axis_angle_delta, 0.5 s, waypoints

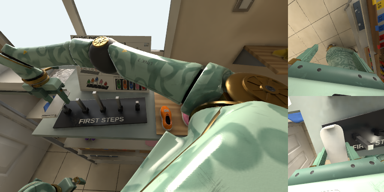R 635 -39 912, 0 0 -100, -72 -69 0, 57. L 377 167 660, 0 0 -100, 0 -100 0, 110. Base. Head -50 49. Camera 146 -59 1298, 42 -50 -76, -76 -65 0

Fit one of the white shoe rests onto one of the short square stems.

right position: -0.1 0.0 -1.0; gripper: 4.7
left position: 0.0 0.0 0.0
base: 0.0 0.0 0.0
